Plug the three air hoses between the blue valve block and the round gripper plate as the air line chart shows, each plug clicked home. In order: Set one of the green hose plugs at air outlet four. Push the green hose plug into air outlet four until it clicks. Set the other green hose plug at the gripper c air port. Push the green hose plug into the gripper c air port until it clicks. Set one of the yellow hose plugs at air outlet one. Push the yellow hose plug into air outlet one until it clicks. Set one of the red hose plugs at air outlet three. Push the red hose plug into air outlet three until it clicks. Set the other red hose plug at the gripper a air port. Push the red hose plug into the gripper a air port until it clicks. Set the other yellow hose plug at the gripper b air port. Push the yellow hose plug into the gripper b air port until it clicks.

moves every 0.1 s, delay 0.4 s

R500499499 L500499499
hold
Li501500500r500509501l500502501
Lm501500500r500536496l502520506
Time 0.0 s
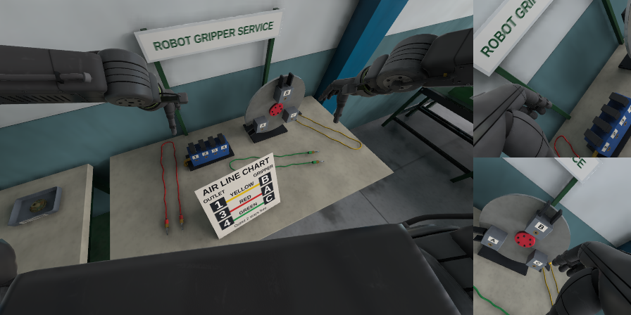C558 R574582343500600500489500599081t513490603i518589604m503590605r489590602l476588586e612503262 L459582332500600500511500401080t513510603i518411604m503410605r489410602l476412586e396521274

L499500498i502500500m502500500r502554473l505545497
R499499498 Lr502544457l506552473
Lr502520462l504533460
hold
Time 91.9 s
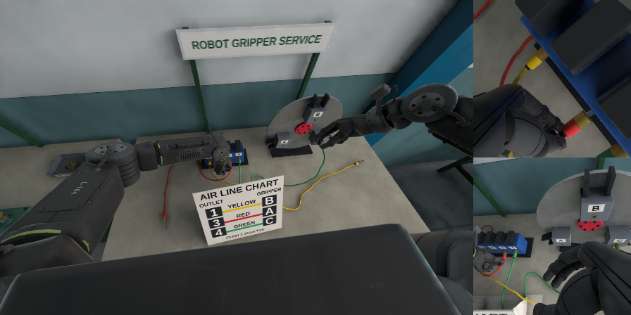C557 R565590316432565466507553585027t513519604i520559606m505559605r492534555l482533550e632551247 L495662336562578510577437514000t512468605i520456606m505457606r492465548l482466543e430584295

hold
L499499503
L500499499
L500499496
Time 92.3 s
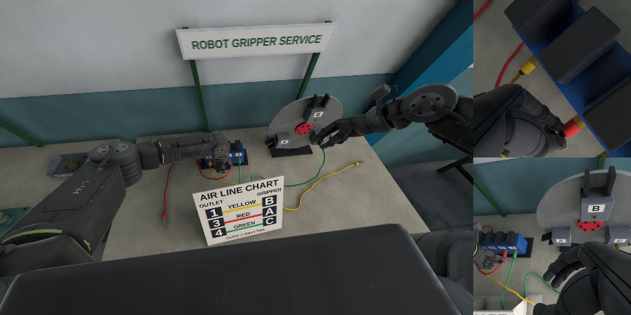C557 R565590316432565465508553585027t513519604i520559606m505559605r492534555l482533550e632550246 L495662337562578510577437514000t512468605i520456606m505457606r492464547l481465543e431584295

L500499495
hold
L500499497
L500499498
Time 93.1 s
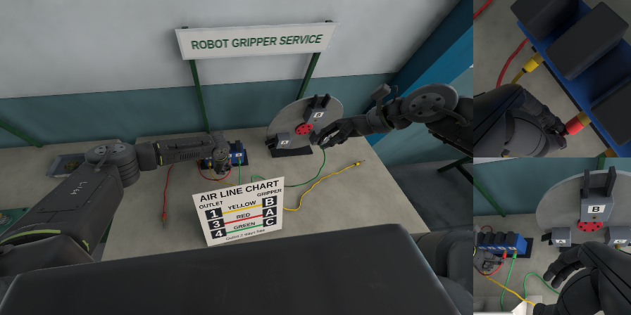C558 R565590315432565465507553584027t513519604i520559606m505559605r492534555l482533550e632550245 L495662335562578511577437514000t513468605i520456606m506457606r492464547l481465543e430584294

L497495498t500505499i499491500m499489499r500502507l501502505
L494491498t499512499i498486499m499486499r500501505l501502506
L488484495t499514500i499485499m500486500e486489501
L481477492501502500500i499490499m500492500r500500502l500501502e476484499
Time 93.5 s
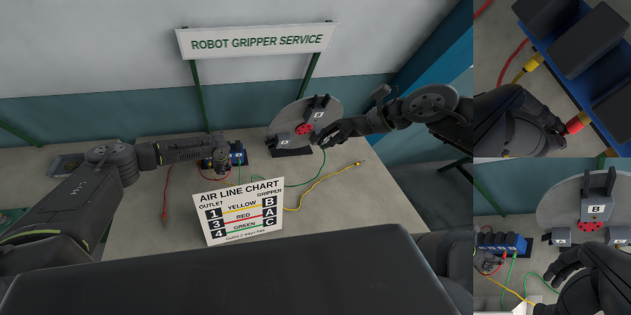C558 R565590315432565465508553584027t513519604i520559606m505559605r492534555l482533550e632550245 L495662335562578511577437514000t513469605i521456606m506456606r492464547l481465543e429584293

L471471491501510498500t500504500i499496500m500498500l500500501e465479495
L463469492502519497500l500500501
L459472494503527495500t500499500i500501500r500500501
L459478496504532495500t500499500
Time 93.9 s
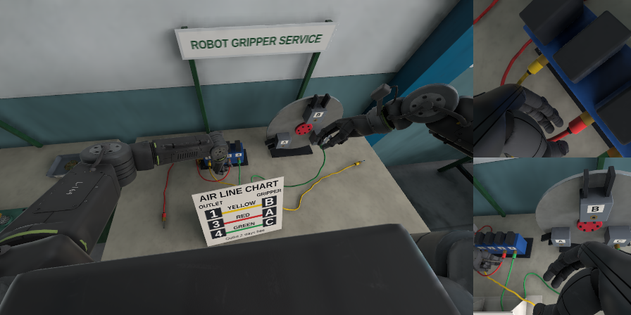C558 R564590315432565465507553584027t513519604i520559606m505559605r492534555l482533550e631550244 L493659334562578511577437514021t513477604i521444605m505443605r492465553l482467549e427583293

L460484497505534495500
L461488498505535496500
L462491497505535496500
L462493497505535496500e476489483
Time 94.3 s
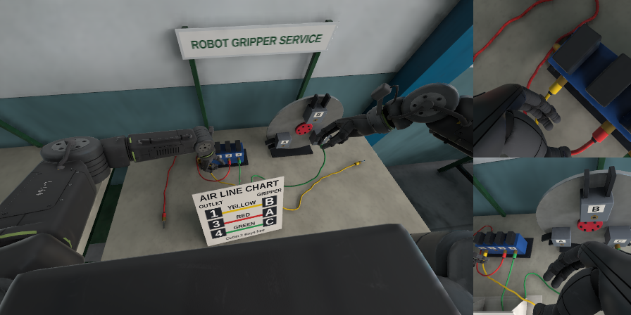C558 R565590315432565465507553584027t513519604i520559606m505559605r492534555l482533550e631550245 L483650332565576502576435499028t512481604i520440605m505441605r492466555l482467550e414575291

L462495495506535497500e478488484
L463497494507534497500
L464499492507534497500
L464501491508534497500
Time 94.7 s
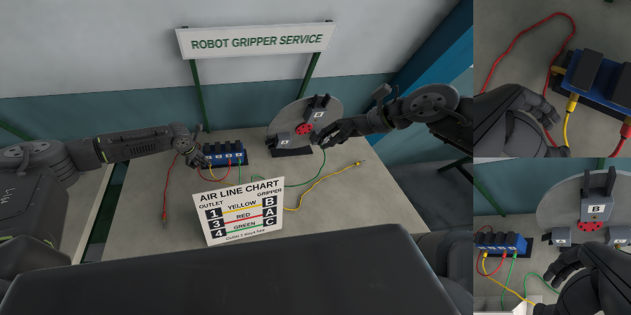C558 R565590315432565465507553584027t513519604i520559606m505559605r492534555l482533550e632550245 L470645331565573480566432467027t512480604i520441605m505441605r492466555l482467550e403571285

L465503489509534497500
L466505487510534497500
L466507485510534497500
L467508483511533497500
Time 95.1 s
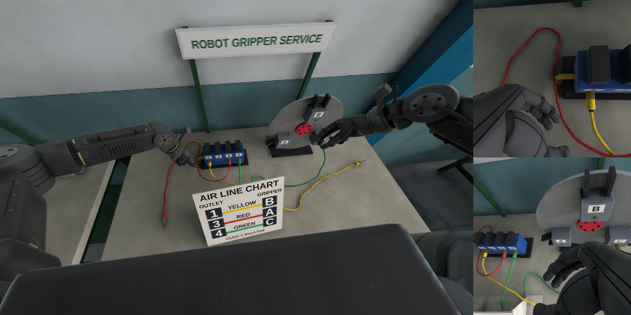C558 R565590315432565465507553584027t513519604i520559606m505559605r492534555l482533550e632550245 L458644329556573461544434439027t512480604i520441605m505441605r492466555l482467550e395568279

L469510480512533496500
L470512477513532496500
L473513474514532496500
L475514471515531496500
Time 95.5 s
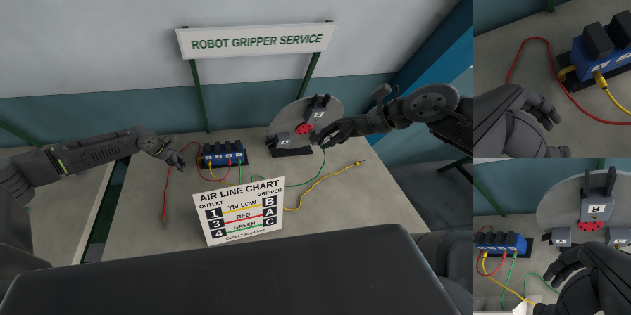C558 R565590315432565465507553584027t513519604i520559606m505559605r492534555l482533550e632550245 L446645325541576450514440421027t512480604i520441605m505441605r492466555l482467550e390568272

L478515469516531496500e487499472
L481515467517531496500
L485514465517531496500
L488514464517531497500
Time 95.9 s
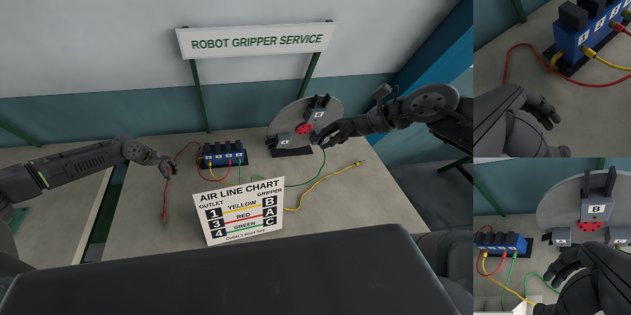C558 R565590315432565465507553584027t513519604i520559606m505559605r492534555l482533550e632550245 L435649318525582449480452414027t512480604i520441605m505441605r492466555l482467550e384569263

L492512465517530497500
L495510465517530498500
L498508466518530498500
L499507466518531499500
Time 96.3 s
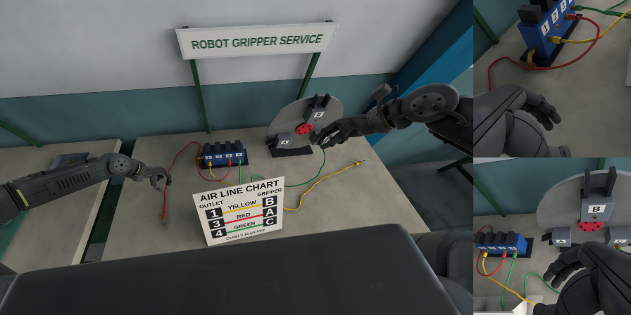C558 R565590315432565465507553584027t513519604i520559606m505559605r492534555l482533550e632550245 L428655308512590458448470420027t512480604i520441605m505441605r492466555l482467550e380569253

L501505467518531499500
L502503469517530499500
L503502474515526498500
L503501480512520498500
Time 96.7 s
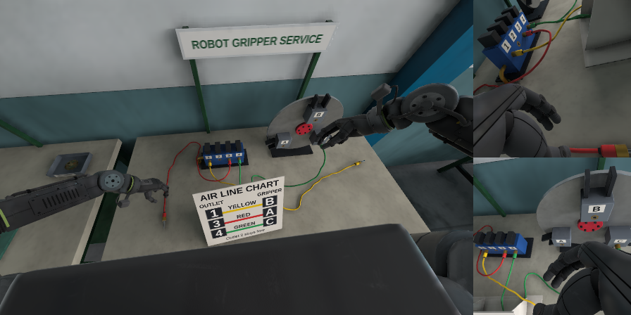C558 R565590315432565465507553584027t513519604i520559606m505559605r492534555l482533550e632550245 L426659297503597475422487439027t512480604i520441605m505441605r492466555l482467550e377568244

L502500487508513499500
hold
hold
hold
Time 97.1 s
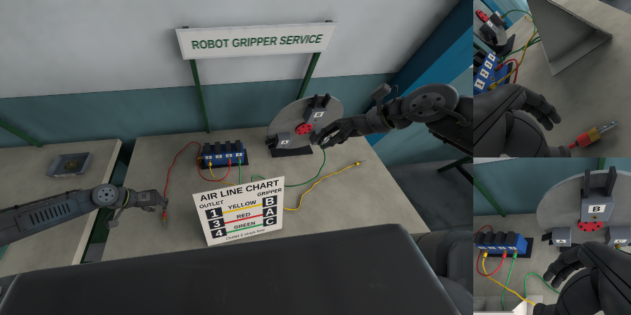C558 R565590315432565465507553584027t513519604i520559606m505559605r492534555l482533550e632550245 L426660287499600495406497467027t512480604i520441605m505441605r492466555l482467550e376567237

hold
L500516497499500500500
L501530495
L501534494
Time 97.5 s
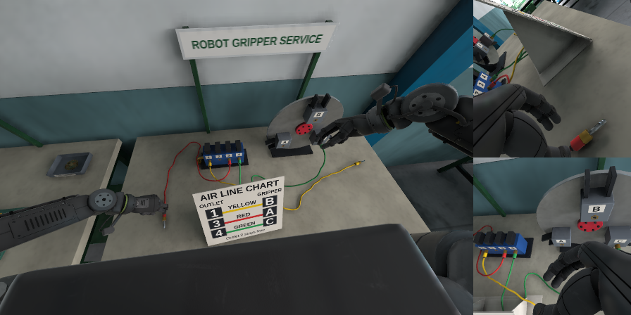C558 R565590315432565465508553584027t513519604i520559606m505559605r492534555l482533550e632550245 L426661285500600502402500478027t512480604i520441605m505441605r492466555l482467550e376566235

L500528496499500500500
L500518497e504510508
L500511498
hold
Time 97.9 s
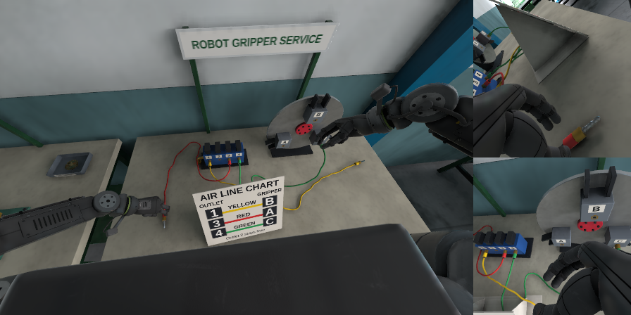C558 R565590315432565465508553584027t513519604i520559606m505559605r492534555l482533550e632550245 L427667284500600501402500478027t512480604i520441605m505441605r492466555l482467550e376569237

hold
hold
hold
Lt500496500i500504500m500505500
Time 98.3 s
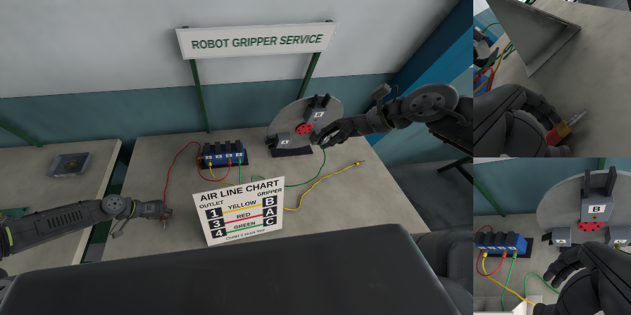C558 R565590315432565465508553584027t513519604i520559606m505559605r492534555l482533550e632550245 L427673283500600500402500478027t512480604i520441605m505441605r492466555l482467550e378573239

hold
Lt500496500i500504500m500505500
Lt500496500i500504500m500505500
Li500504500m500505500
Lt500496500i500504500m500505500
Lt500496500i500505500m500505500
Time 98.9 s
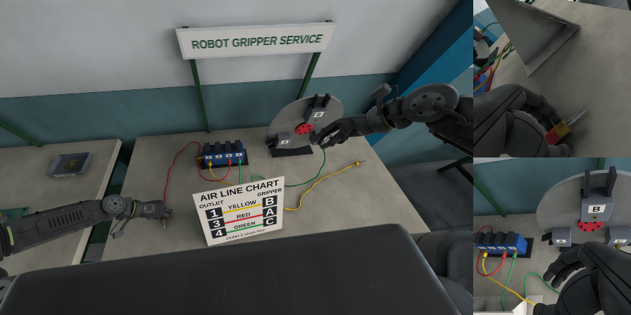C558 R565590315432565465508553584027t513519604i520559606m505559605r492534555l482533550e632550245 L427673283500600500402500478021t512478604i520443605m505444605r492466555l482467550e378573240

Lt500501500i500505500m500500499
Lt500499500i500502500m500501500
Lt501490497i499502499m500505498l500500499
Lt502481494i499505498m499509497r500500498l500500498
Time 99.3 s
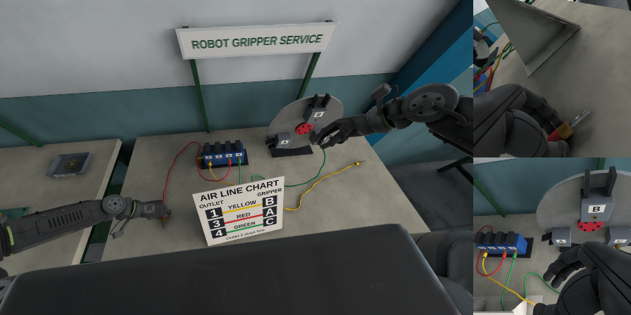C558 R565590315432565465508553584027t513519604i520559606m505559605r492534555l482533550e632550245 L427673283500600500402500478013t513475604i520448605m505449606r492466555l482467550e378573240

Lt503477491i498509496m499511495l501500498
Lt502479492r500500498l501500498
Lt502479492i498510496r500500498l501499498
Lr500500498
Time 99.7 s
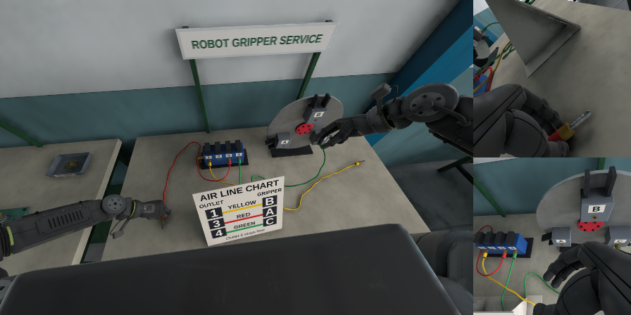C558 R565590315432565465508553584027t513519604i520559606m505559605r492534555l482533550e632550245 L427673283500600500402500478012t513475605i520450606m506450606r492466555l482467550e378573240

Lr500500498l500500498
hold
Lr500500498l500500498
hold
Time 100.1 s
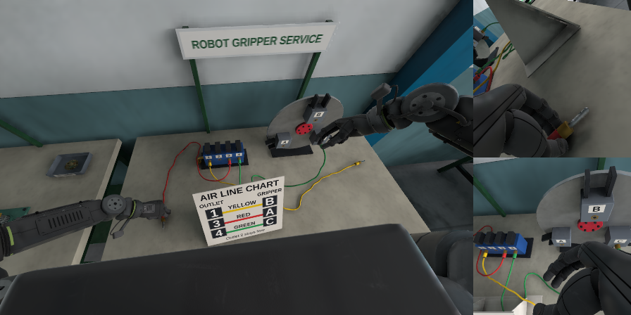C558 R565590315432565465508553584027t513519604i520559606m505559605r492534555l482533550e632550245 L427673283500600500402500478009t513473604i519450605m505451606r492466552l483467547e378573240

L500497500
L500493500t501479492m499511494r500499498l500499499
L500488499
L499481499500499500500
L492468502496491500500
L485455506492482499500m500511495r499499499l500499499
L480450508488475499500
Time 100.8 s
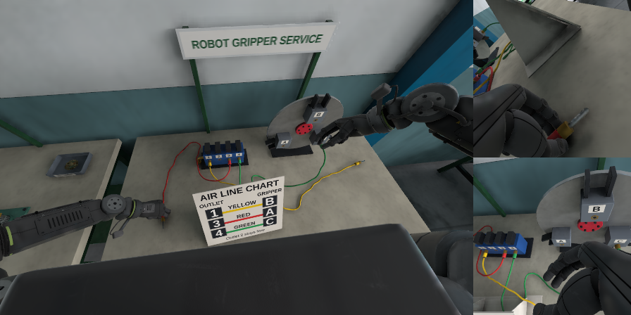C558 R565590315432565465508553584027t513519604i520559606m505559605r492534555l482533550e632550245 L427672283500600500402500478009t513473604i519450605m505451605r492466549l482466544e378573239

L479452509487471499500
L479457510487469499500
L480461511487468499500
L481465512488467499500
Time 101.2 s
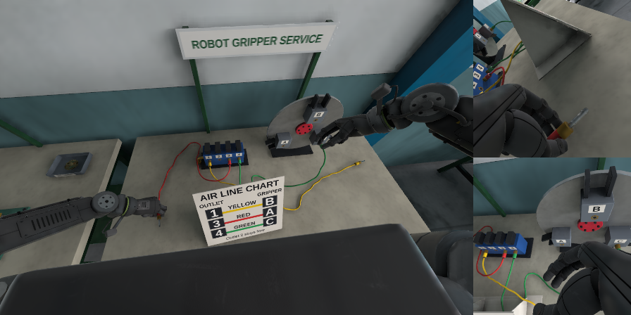C558 R565590315432565465508553584027t513519604i520559606m505559605r492534555l482533550e632550245 L425663284500600496405499470009t512473604i519450605m504451605r492465548l482465544e376567236

L482470512488467499500
L484474511489467499500
L486477511490467498500
L488480512490467498500
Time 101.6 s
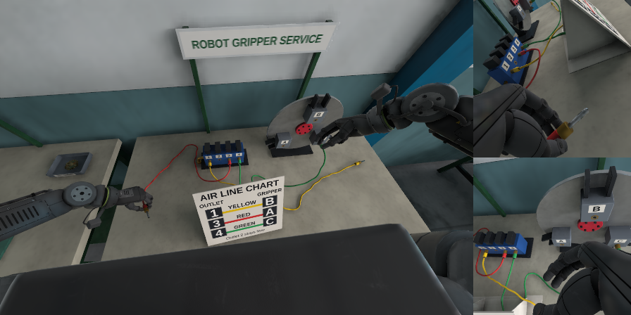C558 R565590315432565465508553584027t513519604i520559606m505559605r492534555l482533550e632550245 L418648287505598482420493440009t512473604i519450605m504451605r491464547l482465543e374558229

L489483512490467498500
L491486512490467499500
L492489512490467499500
L494492512490467498500
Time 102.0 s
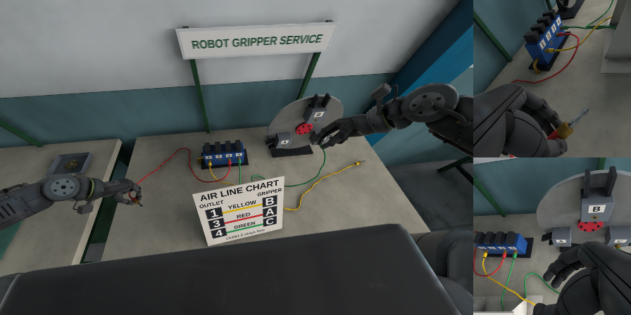C558 R565590315432565465508553584027t513519604i520559606m505559605r492534555l482533550e632550245 L412638291515595473448484416009t512473604i519450605m504451605r491464547l482465543e374554225

L495496513490467498500
L496499513489467498500
L498501513489467498500
L499504512489467497500
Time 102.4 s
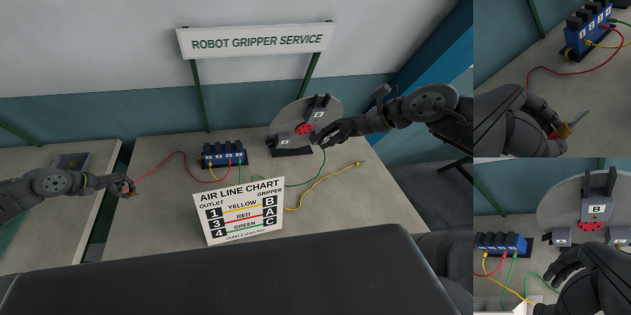C558 R565590315432565465508553584027t513519604i520559606m505559605r492534555l482533550e632550245 L410633295527591470482474405009t512473604i519450605m504451605r491464547l482465543e374552224

L501507512489467496500
L502510512489467496500
L504512512489469496500
L504512510490473496500
